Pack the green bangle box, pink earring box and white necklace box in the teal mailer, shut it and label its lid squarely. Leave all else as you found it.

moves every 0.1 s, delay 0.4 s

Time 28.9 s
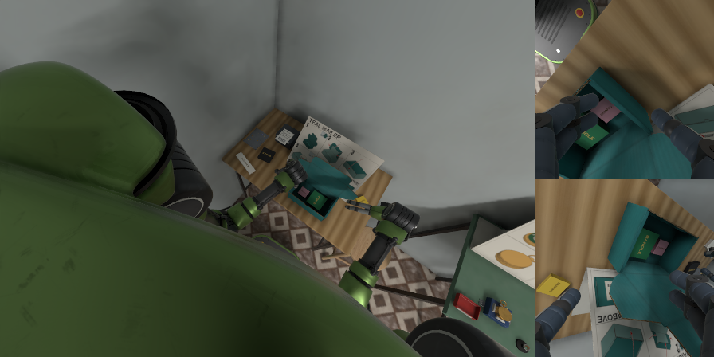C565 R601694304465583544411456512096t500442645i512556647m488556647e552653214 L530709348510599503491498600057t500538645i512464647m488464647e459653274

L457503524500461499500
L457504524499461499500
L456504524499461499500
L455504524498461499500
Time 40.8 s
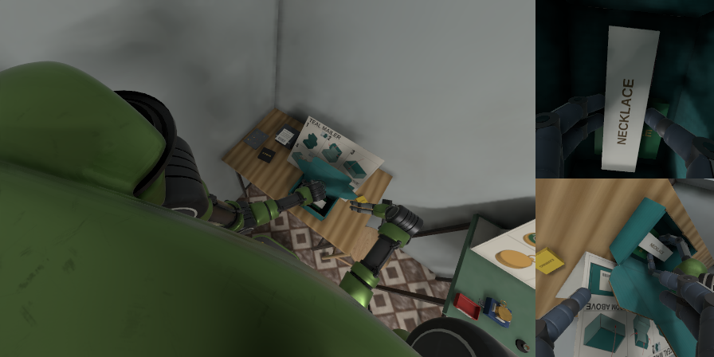C565 R605693308464581546407468483071t500456645i512543647m488543647e552653215 L561732330500600499563501578041t500529645i512471647m488471647e475652281

R503498504t500506499i500495499m500495499 L470444506501493492500
Rt500502500i500497500m500497500 L462451518498491493500
Rt500504500m500497500 L458458529496490494500
Rt500508498i500494499m500494499 L458462537495489495500
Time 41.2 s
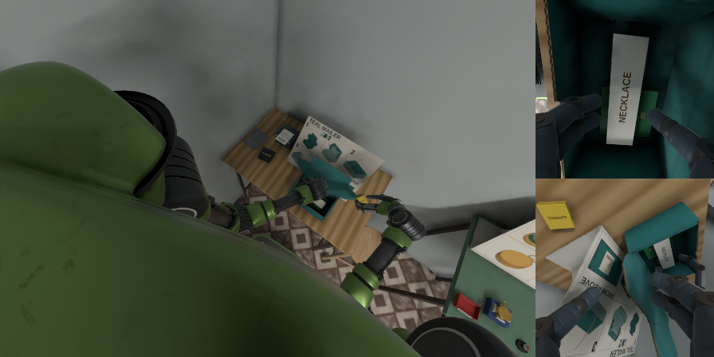C565 R609692313465579550413493450054t500465645i512535647m488535647e552653215 L560720330503600503562496578050t500534645i512467647m488467647e469652279

Rt500502500i500499500m500499500 L459463541495489496500
Rt500498501 L465464545496489496500
Ri500502501 L471466549496490497500
L483473556495491497500
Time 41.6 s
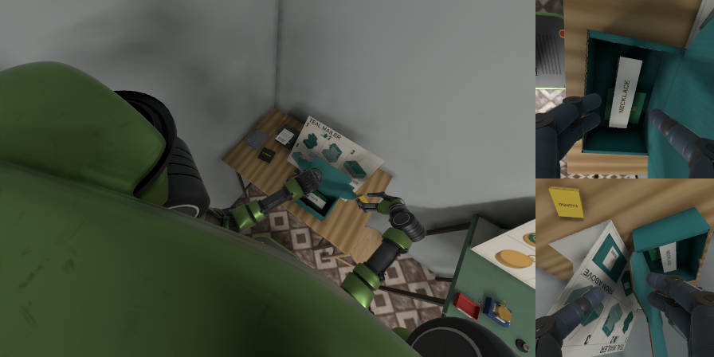C565 R611692314466579551416500445045t500469645i512531646m488531646e553653216 L550703334511599503555491583051t500535646i512466647m488466647e460653275

L493480560494493497500
Rt500499500 L501491558494494497500
L504499550495495497500
L504503532497497498500
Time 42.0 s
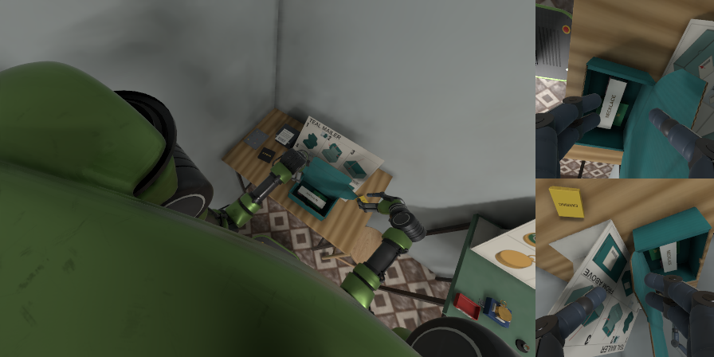C565 R611692314466579551416500445043t500470646i512530646m488530646e553653215 L537690351517599499542494591051t500535646i512466647m488466647e462653277

L502502515
L500500504
hold
L500499499500500500500
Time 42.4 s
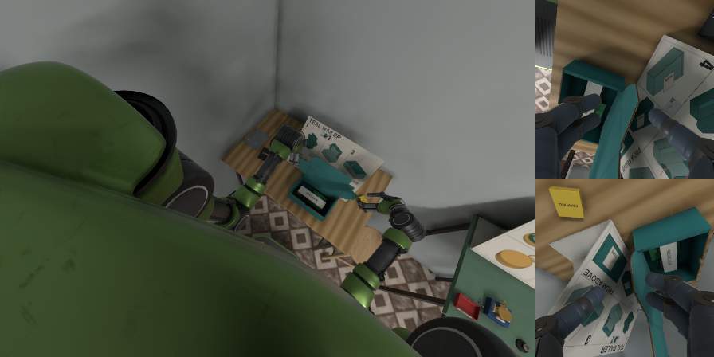C565 R610692314466579551416500445044t500469646i512530647m488530646e553653215 L537687368520598494536499593051t500535646i512466647m488466647e469652287

hold
hold
R493503504t500505500i500495500m500496501 L503506496t500495500i500505500m500505500
R486507507 L506513492
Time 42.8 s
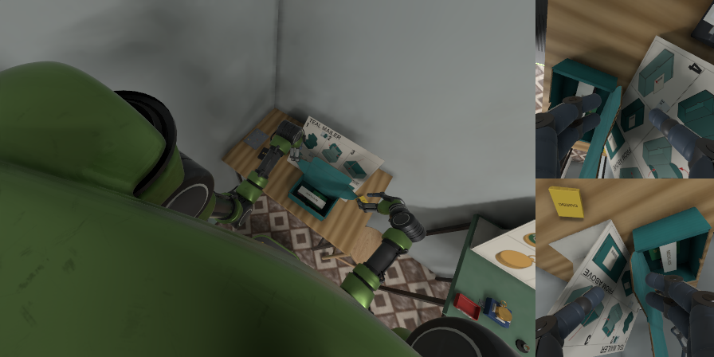C565 R610692314466579551416500445044t500469646i512530647m488530646e553653215 L538687372521597493535499594051t500535646i512466647m488466647e471651290

R481511510t500505500i500495500m500496500 L509518488t500495500i500505500m500505500
R480512511t500505500i500495500m500494500 L510520488t500495500i500505500m500505500
R481511511t500505500i500495500m500494500 L510519488t500494500i500505500m500505500
R482510510t500505500i500495500m500495500 L509519489t500494500i500505500m500505500
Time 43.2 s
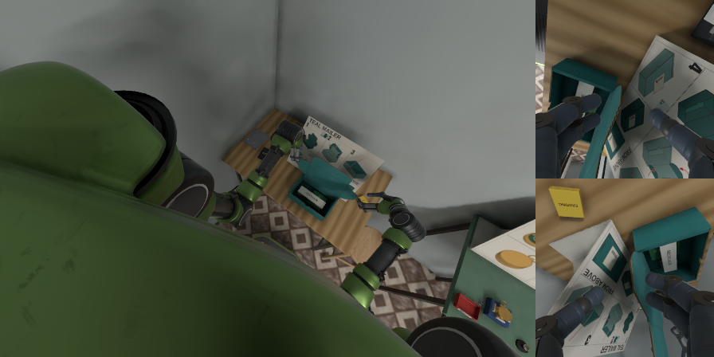C565 R610692314466579551416500445043t500470646i512530647m488529646e553653215 L538688372521597492535500594050t500534646i512467647m488467647e471651290

R487507507t500505500i500495500m500494500 L506512492t500494500i500505500m500505500
Rt500505500i500495500m500494500 L503507496t500494500i500505500m500505500
Rt500505500i500495500m500495500 L501501498500500500500t500494500i500505500m500505500
R499499499500499501500t500505500i500495500m500494500 Lt500494500i500505500m500505500
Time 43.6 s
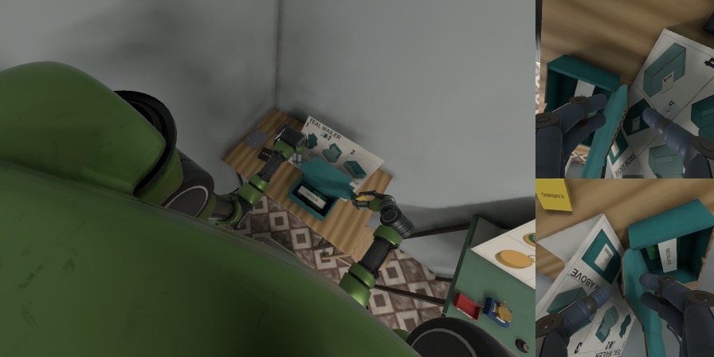C565 R604696318466579551416500445030t500476646i512523647m488523647e552653214 L542694368521597492535500594037t500527646i512473647m488473647e471651288

Rt500505500i500495500m500494500 Lt500494500i500505500m500505500
Rt500505500i500495500m500494500 Lt500494500i500505500m500505500
Rt500505500i500495500m500494500 Lt500494500i500505500m500505500
Rt500505500i500495500m500494500 Lt500494500i500505500m500505500
